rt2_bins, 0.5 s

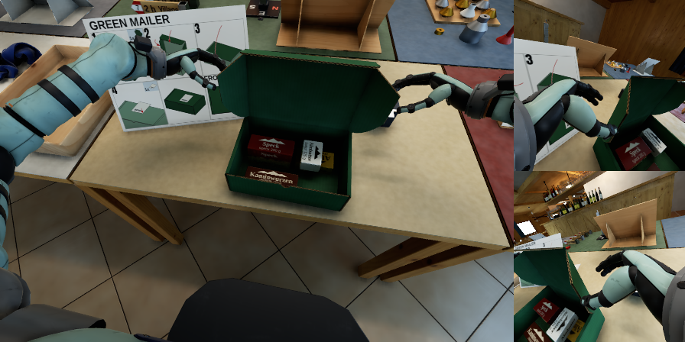R 574 -194 215, -11 88 -46, 99 12 -1, 52, tips 13 7 105, 18 71 106, 3 72 105. L 582 200 216, -15 -87 -47, -99 16 1, 52, tips 13 -7 104, 18 -72 106, 3 -71 106. Base. Head 11 50. Camera 140 15 558, 51 12 -85, 19 -98 -3

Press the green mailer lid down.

0 147 147 130 135 129 166 90 128 128 128 128 128 128 128 128 128 146 108 131 119 129 91 91 128 128 128 128 128 128 128 128 128 128 128 128 128 128
